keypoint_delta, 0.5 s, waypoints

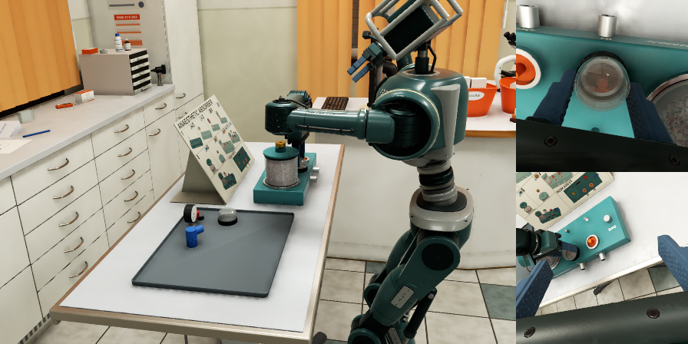R 332 326 1811, -74 67 -4, 31 39 87, 110. L 117 570 1602, 1 100 0, -33 0 -94, 54. Base. Camera 659, -1 35 93, 100 4 0

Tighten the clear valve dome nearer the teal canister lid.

R500500500 L500500502505499485495501509 B500500500
